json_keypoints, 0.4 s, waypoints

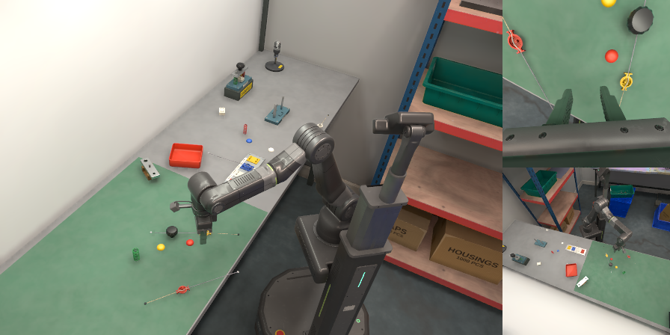R -69 572 107, 1 0 -100, 100 1 1, 40. Base. Camera -987 702 1228, 72 -22 -66, -22 -97 8
{"arm": {"points": [-69.5, 571.3, 226.6, -99.0, 571.7, 106.5, -38.8, 572.0, 106.8]}, "base": [0.0, 0.0, 0.000]}

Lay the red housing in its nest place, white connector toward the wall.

{"arm": {"points": [-174.5, 634.9, 211.7, -203.6, 629.8, 91.6, -144.5, 641.0, 91.8]}, "base": [0.1, -0.1, 0.000]}
